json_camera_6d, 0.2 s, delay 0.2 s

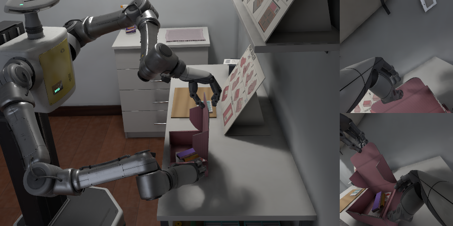R 53 183 1308, 1 -3 100, 100 -9 -1, 65, tips 12 10 134, 25 91 135, 6 91 135, -11 91 132. L 132 -34 1298, 30 83 46, -95 28 12, 24, tips 15 -30 134, 25 -70 136, 6 -70 136, -11 -71 131. Base. Camera 1659, -5 -87 -48
{"right": {"position": [0.053, 0.183, 1.308], "rotation": [-0.095, -0.995, -0.027, 0.995, -0.095, -0.015], "gripper": 0.065, "thumb": [0.012, 0.010, 0.134], "index": [0.025, 0.091, 0.135], "middle": [0.006, 0.091, 0.135], "ring": [-0.011, 0.091, 0.132]}, "left": {"position": [0.132, -0.034, 1.298], "rotation": [0.025, 0.479, -0.877, -0.953, 0.278, 0.124], "gripper": 0.024, "thumb": [0.015, -0.030, 0.134], "index": [0.025, -0.070, 0.136], "middle": [0.006, -0.070, 0.136], "ring": [-0.011, -0.071, 0.131]}, "base": [0.000, 0.000, 0.000]}

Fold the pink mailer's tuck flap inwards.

{"right": {"position": [0.053, 0.193, 1.313], "rotation": [-0.056, -0.998, -0.014, 0.998, -0.056, 0.005], "gripper": 0.064, "thumb": [0.012, 0.010, 0.134], "index": [0.015, 0.089, 0.135], "middle": [0.006, 0.092, 0.135], "ring": [-0.011, 0.092, 0.132]}, "left": {"position": [0.131, -0.015, 1.308], "rotation": [0.024, 0.480, -0.877, -0.954, 0.275, 0.124], "gripper": 0.016, "thumb": [0.016, -0.039, 0.133], "index": [0.024, -0.064, 0.134], "middle": [0.006, -0.067, 0.135], "ring": [-0.011, -0.069, 0.131]}, "base": [0.000, 0.000, 0.000]}
